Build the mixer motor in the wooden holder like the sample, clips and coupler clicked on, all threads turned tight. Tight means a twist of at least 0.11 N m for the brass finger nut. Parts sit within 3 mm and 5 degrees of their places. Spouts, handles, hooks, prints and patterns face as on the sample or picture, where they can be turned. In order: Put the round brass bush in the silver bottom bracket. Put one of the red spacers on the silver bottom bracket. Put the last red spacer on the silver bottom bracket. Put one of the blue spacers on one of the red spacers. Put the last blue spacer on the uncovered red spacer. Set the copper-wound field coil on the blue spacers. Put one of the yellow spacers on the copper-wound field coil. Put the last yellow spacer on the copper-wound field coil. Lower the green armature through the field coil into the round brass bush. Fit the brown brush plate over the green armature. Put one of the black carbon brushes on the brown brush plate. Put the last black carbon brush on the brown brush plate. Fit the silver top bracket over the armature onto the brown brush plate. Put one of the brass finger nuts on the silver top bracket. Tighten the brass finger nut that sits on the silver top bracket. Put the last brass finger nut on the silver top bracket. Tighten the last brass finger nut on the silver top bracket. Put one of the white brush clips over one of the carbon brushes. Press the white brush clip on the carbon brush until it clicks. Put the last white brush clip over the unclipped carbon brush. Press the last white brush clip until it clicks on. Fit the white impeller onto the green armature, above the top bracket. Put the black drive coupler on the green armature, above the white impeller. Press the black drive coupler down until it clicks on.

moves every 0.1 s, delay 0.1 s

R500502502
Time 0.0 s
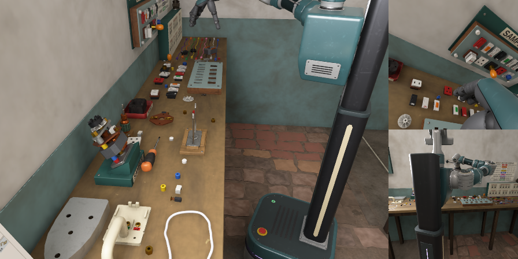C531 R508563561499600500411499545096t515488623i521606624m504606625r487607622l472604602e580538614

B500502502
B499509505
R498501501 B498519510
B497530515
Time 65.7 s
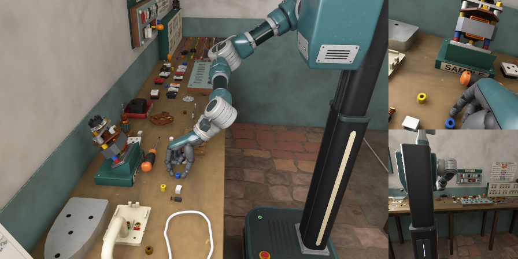C531 R485642423489593464404500529010t515530624i515566625m506543574r490540566l479539559e526582513

Rt500505499i500495499m500500499r500500498l500500499
Rt500504500i500496500m500500501r499500500l500500501
Rm500500501l500500501
Rt500502501i500498501r500500501
Rt500503500i500496500
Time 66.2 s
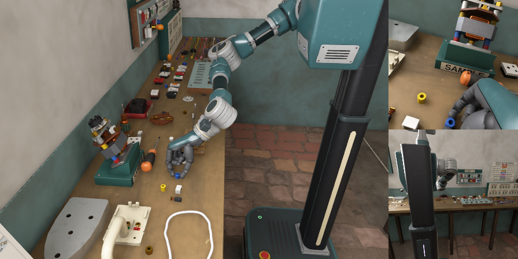C531 R485643423489593464404500529005t515533624i516562625m506543574r490540566l479539560e526582513

Rt500504500i501495500
Rt500503499i500497499
Rt500507498i501493498m500500498r500500498l500500498
Rt501511496i502490496m500500497r500500497
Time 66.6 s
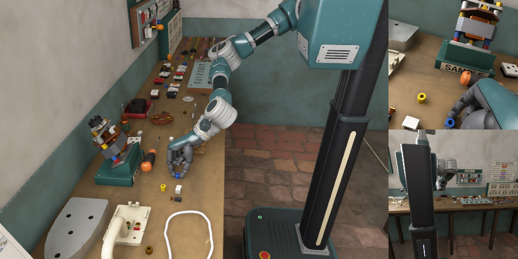C531 R485643423489593464404500529003t515534625i516560626m506543575r490540566l479539560e526582513

Rt501511496i502490496m500500497r500500497l501500497
Rt501512496i502489496m500500497r500500497
Rm500500497r500500497l501501497
Rm500500497r500500497
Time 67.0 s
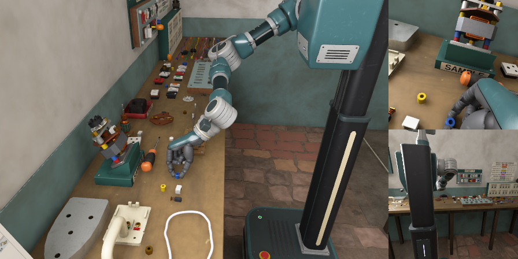C531 R485643423489593464404500529001t515536624i516559625m506543571r490540562l479539557e526582513

Rm500500497r500500497l500500498
R501498500m500500497r500500497l500500498
R501491500
R501481500m500500497r500501498l500501498
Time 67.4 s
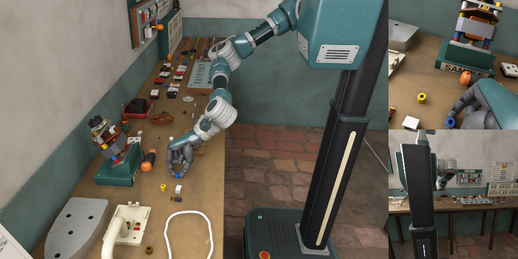C531 R485642423489593464404500529001t515536624i517559625m506544567r490540559l479540554e526582513

R502466502500501500500
R503455506500503500500
R506452517500506500500m500501498r499501499l500501499e491485513
R510456528500510500500
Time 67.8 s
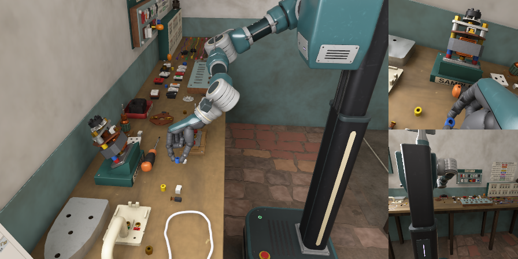C531 R485626424488592464405500532001t515536624i517559625m506544564r490541557l479541552e522577515

R513464539500515500500e492485522
R515471545500517500500t502511497i501489497r500502499e489474523
R515475547501518500500e487464524
R515477547501519499500e488460522
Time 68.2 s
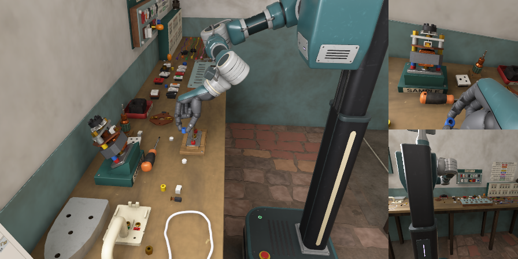C531 R491611442480592467415500552002t516536624i516560625m506545563r490542556l478542551e519569525

R515481544501518499500e491461519
R513487539501515500500e493461517
R509498525501510500500e496475510
R504508511501505499500e499491502
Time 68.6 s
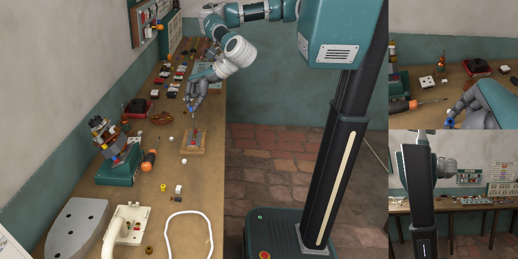C531 R496604460472592473429500570002t516536624i516560626m506545563r490543556l478542551e515552533

R502508502e500499500
R501504500e500499500
R501501499500500500500
hold
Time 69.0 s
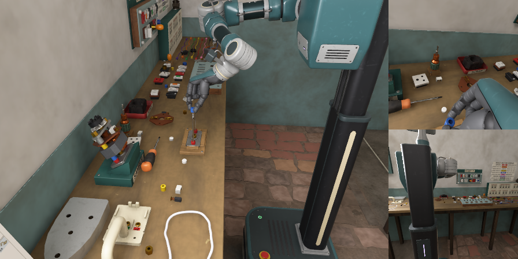C531 R497607461473593474431500572002t516536624i516560626m506545563r490543556l478542551e514550534

hold
R501500499501500499500e499495499
R501500499502500499500e498490498
R501499499502500499500e498488496
R501500499502501498500e499491494
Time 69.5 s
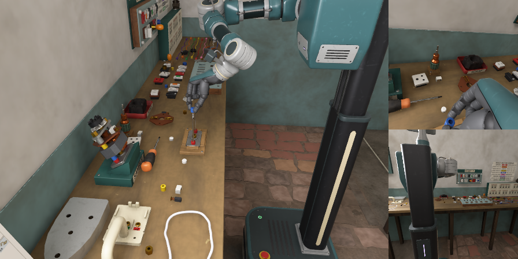C531 R497607461474593475431500572002t516536624i516560626m506545563r490543556l478542551e514548533

R501502499e499495497
R502505499e500501498
R502506499
R501505499
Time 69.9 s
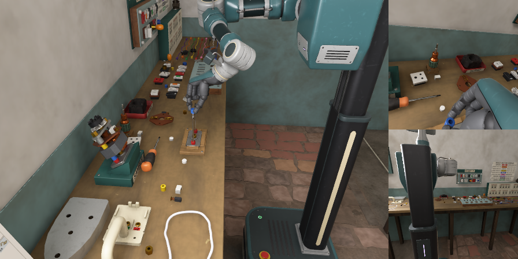C531 R497608461475594477431500573002t516536624i516560626m506545563r490543556l478542551e514546531

R501505499
R501503499
hold
hold
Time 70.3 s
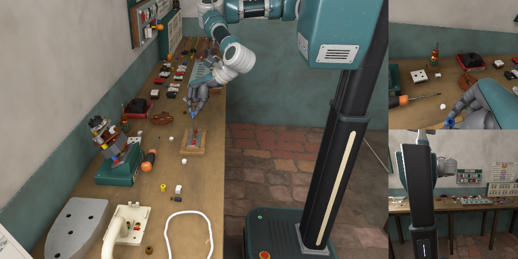C531 R497610461475594477431500573002t516536624i516560626m506545563r490543556l478542551e514547531

R501508499
R501518499
R501527500
R501532500
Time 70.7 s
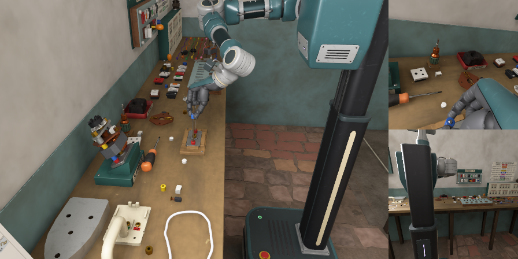C531 R497614461475594477431500573002t516536624i516560626m506545563r490543556l478542551e514549531

R501532499
R501529499
R501525499
R501521500t500511497i502488496
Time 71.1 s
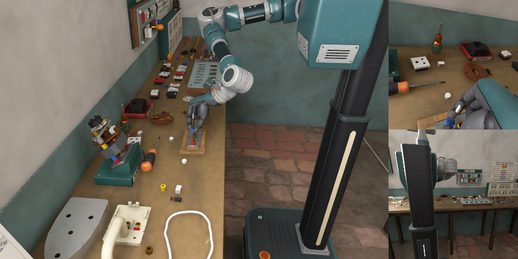C531 R497627461475594477431500573002t516536624i516560626m506545563r490543556l478542551e515556529

R501516500
R501511500
R501505499
hold
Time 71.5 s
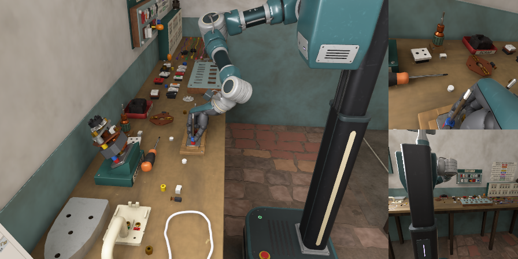C531 R497635461475594477431500573002t515536624i516560626m506545563r490543556l478542551e516560528

hold
hold
Rt500505498i500494498
R501500499500501500500t501500500i500499500
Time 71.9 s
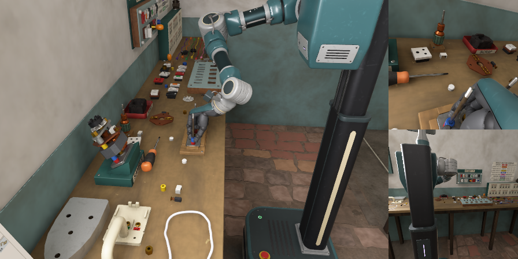C531 R497635461475594477431500573002t515536624i516560626m506545563r490543556l478542551e516560528

Rt500499500i500501500
Rt500499500i500502500
Rt500498500i500502500
Rt500497500i500503500
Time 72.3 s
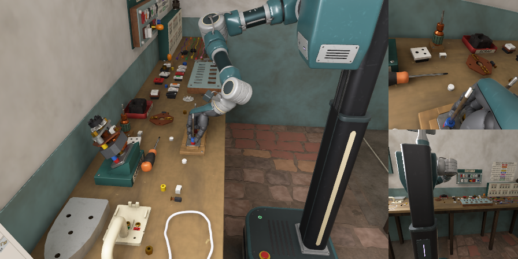C531 R497635461475594477432500573004t515534625i516562626m506545563r490543556l478542551e516561528

Rt500494500i500505500m500500503r500498503l500499501
Ri500503500m500499504r500497504l501498505
Ri499502500m500499508r500498506l500499504
R503494502l500499502
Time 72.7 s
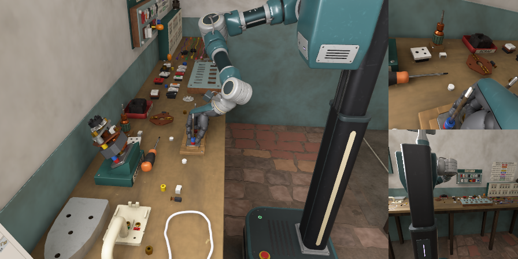C531 R497635461475594477432500573011t515529625i516566626m506544565r490541558l478540553e516561527

R505486504l500500502
R506471505m500500502r500500502
R506457505m500500502r500500502
R503449505m500500502r500500502l500500502e496473513
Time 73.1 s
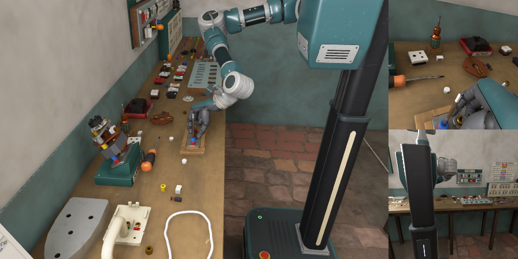C531 R498629462475594477432500573012t515528625i515567626m507543571r490540563l478540556e515557530

R500447507500501500500m500500502r500500502e498474514
R493458519500503500500t500498500i500501500r500500502
R485475535500505500500l501500501
R480492546500507500500e507477541
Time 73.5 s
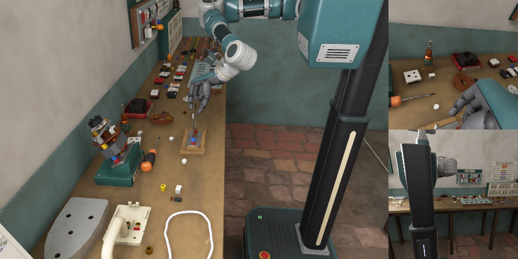C531 R498608467474594477433500575013t515527625i515567626m507543574r490540565l478540558e514546537

R478502550500508501500e509479540
R478507550500508501500l500499501
R479508549500507500500
R479510549500507500500
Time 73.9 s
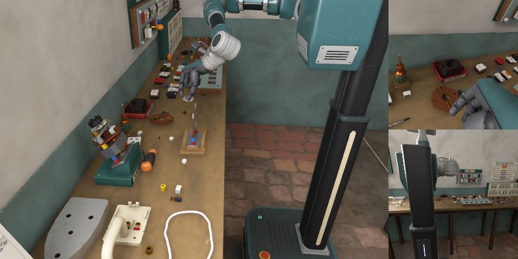C531 R488607488471594479442500581015t515526625i515568626m507543574r490540566l479539559e519538555

R478509549500507501500
R479509549500508501500
R479509549500508501500
R480509549501507500500
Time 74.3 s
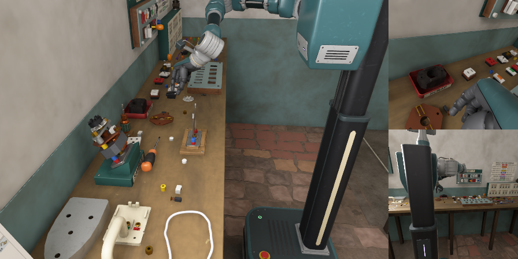C531 R479611510469593482451501587015t515526625i515568626m507543574r490540566l478539560e527539570

R482508550501507500500
R486509551500508501500
R490509552500509501500
R494509553500509501500e521501521
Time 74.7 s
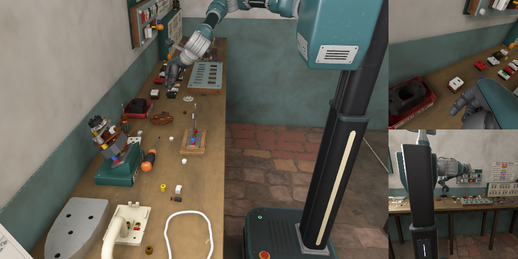C531 R471615533467593485461501592015t515526625i515568626m507543574r490540566l478539560e535540581

R497510553500508501500e523504521
R500510553500508501500e524507520
R501510553500508501500
R500509553500509501500
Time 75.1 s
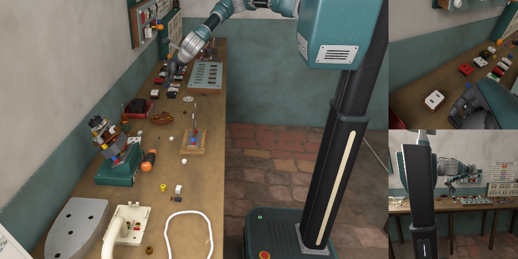C531 R469620556465593489473501596015t515526625i515568626m507543574r490540566l478539560e545541590

R500510553500509500500
R500509553501508501500
R500510552501508501500
R499513548500508501500
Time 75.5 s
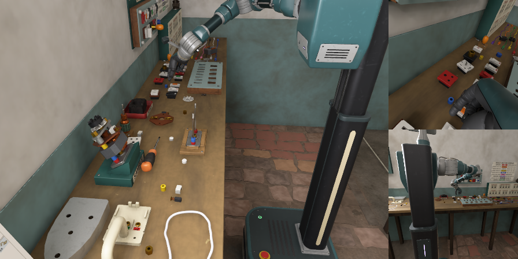C531 R469624580463593494485501599015t515526625i515568626m507543574r490540566l478539560e554543596

R497515542500507501500e500505500
R496515527501505500500
R495514510501502500500
R497509500
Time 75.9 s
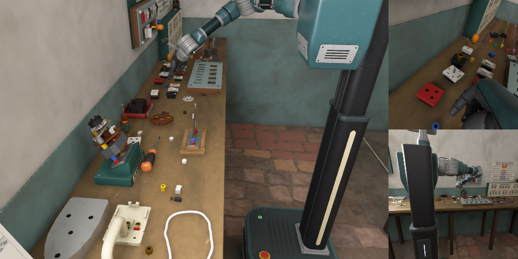C531 R467631598462592498495500600015t515526625i515568626m507543574r490540566l478539560e555545596

hold
R501499499
hold
hold
R500501498500501500500
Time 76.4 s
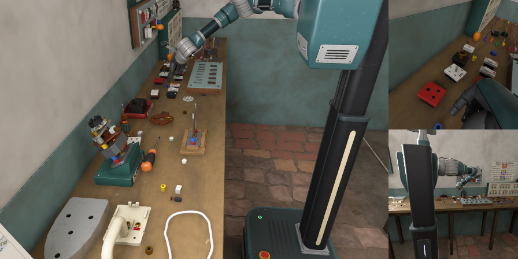C531 R466633599462592498495500600015t515526625i515568626m507543574r490540566l478539560e553546595

R499503498500503500500
R498506498500506500500
R497509498500509500500
R496511497500508500500
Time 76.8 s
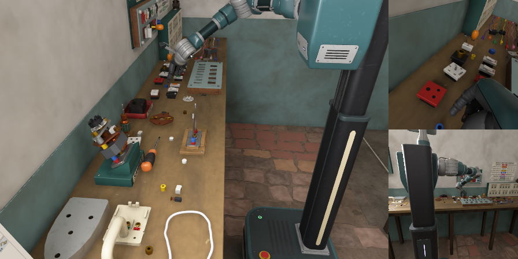C531 R466635599462592500500500600015t515526625i515568626m507543574r490540566l478539560e551548594

R495512498500506500500t500502500i500497500
R496512499t500503499i500496499
R497510499t500501500i500498500
R499506499t500502499i500497499
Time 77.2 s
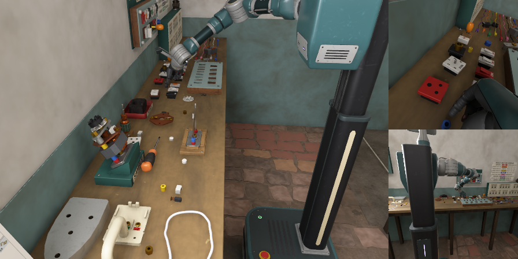C531 R463640599462593503509500600012t515527624i515565626m507543574r490540566l478539560e546552590

Rt500506499i501493498m500500499r500500499l501501499
Rt500510498i501489497m500500497r500500497l501500497
Rt500500501i500499501m500500501r500499500l501500500
Rt500497501i499504501r500500501l500500501
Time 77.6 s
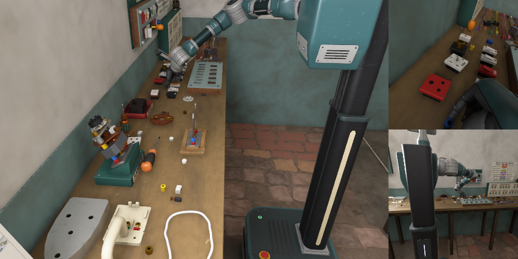C531 R463642599462593503509500600004t515533623i516559624m507543573r490540565l479539559e545553589

Rt500502500i500499500m500500501r500500501l500500501
Rt501510497i502491497m500500497r500500497l500500498
Rt500500501i500502500m500500499r500500499l500500499
Rt500500501i500502500m499500501r500500501l500500501
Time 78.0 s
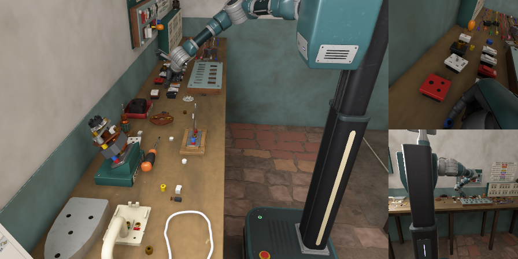C531 R463642599462593503509500600003t515533624i516559624m507543573r490540565l479539559e545553589

Rt500504499i500497499m499500501r500501501l500500501
Rt501510497i501491498m500500497r500501498l500501498
Rt501510497i501490498r500500497l501500497
Rm500500497r500500497l501501497
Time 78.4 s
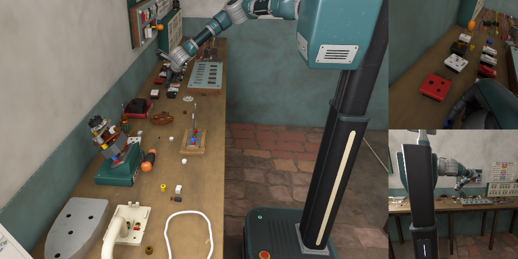C531 R463642599462593503509500600002t515534624i516560624m506543573r490541565l478539558e545553589

Rt501510497i501491497m500500497r500500497l501501498
Ri502490497m500500497r500500497l500501498
Rm500500497r500500497l500500498
hold
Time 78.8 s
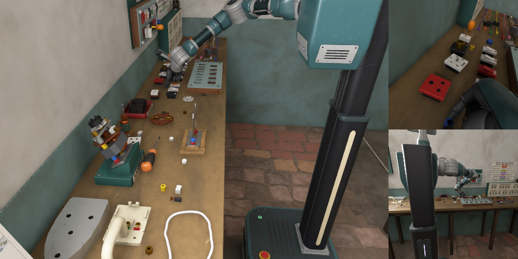C531 R463642599462593503509500600002t515534624i516559625m506543568r490540561l479540555e545553589

Rm500500497r500501497l500501498
R501498499
hold
Rm500501498r499501499l500501499
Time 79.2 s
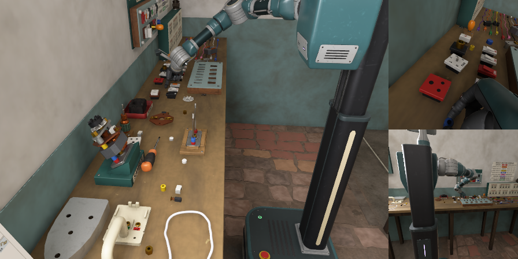C531 R463642599462593503509500600002t515534624i517558625m506543565r490541557l479541552e546553589

hold
hold
R501490499m500501499r500501499l500500499
R501481496
R505473484500497500500
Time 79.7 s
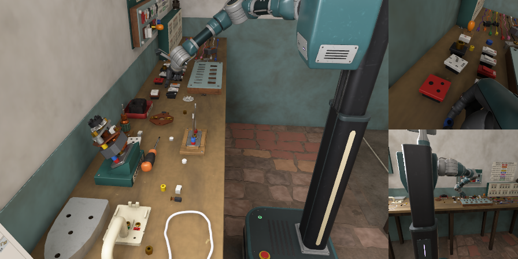C531 R463641599462593503509500600002t515534624i517558625m506545563r490542556l478542551e546552589

R511470470500494500500
R515474458500491500500
R516481451500490500500
R516485448500489500500
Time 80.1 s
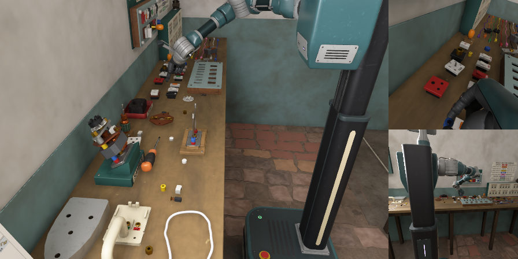C531 R466629587462592500501501600003t515534624i517558625m506545562r490543556l478542551e550546593

R516486448500489500500e496491498
R516486449500489500500e494493496
R517487448500489499500e493497495
R517487448499490500500e490496493
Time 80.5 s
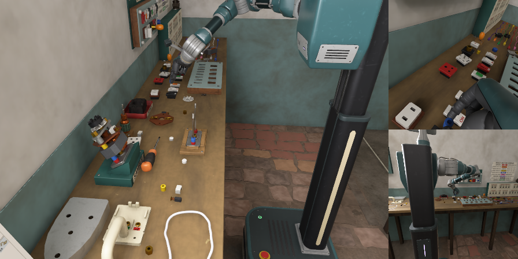C531 R473623565462592494485500599003t515534624i517558625m506545562r490543556l478542551e549543592

R517487448499490500500e488497491
R516486448500489500500e486498489
R516486448500489500500e483498485
R517486448500489499500
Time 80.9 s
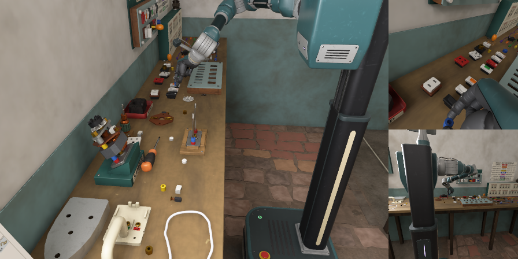C531 R480617542464592488469501595003t515534624i517558625m506545562r490543556l478542551e543542588

R517486448500489499500
R516487449500490500500
R516487449500490500500
R516487448500489500500
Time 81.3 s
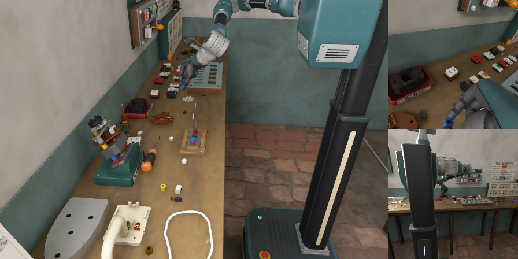C531 R487612520467593482455501589003t515534624i517558625m506545562r490543556l478542551e534541579

R517486448500489500500
R517486448500489500500t502510497i501490496
R516487448500489500500e479494463
R515491452500490500500
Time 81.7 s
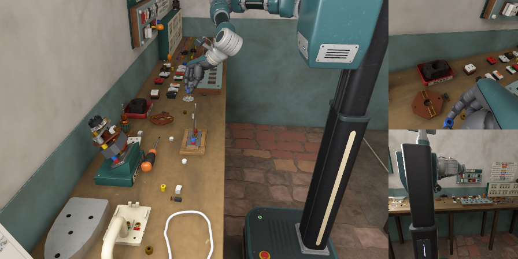C531 R494606498470593478441500581003t515534624i517558625m506545562r490543556l478542551e524540566

R513496458500492500500
R509504474500495500500
R504510489499497500500e495491487
R502508497
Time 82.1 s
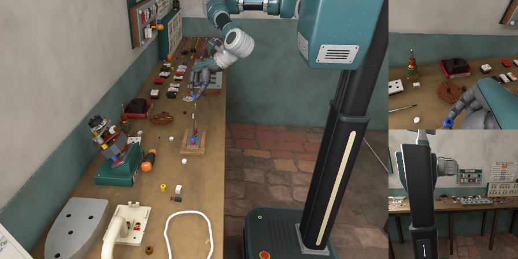C531 R498604480473593475432500573003t516534624i516558625m506545562r490543556l478542551e518540551

R501502499
hold
hold
hold
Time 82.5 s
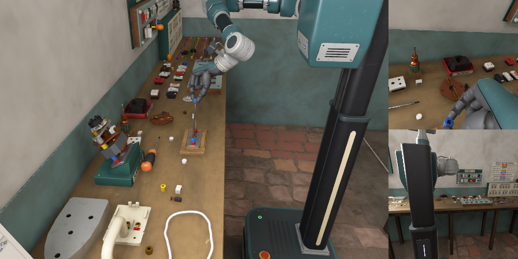C531 R499606480473592473431501572003t516534624i516558625m506545562r490543556l478542551e517537550

R501500499501500500500
R501500500502500501500
R502502500
R502504499
R501506499
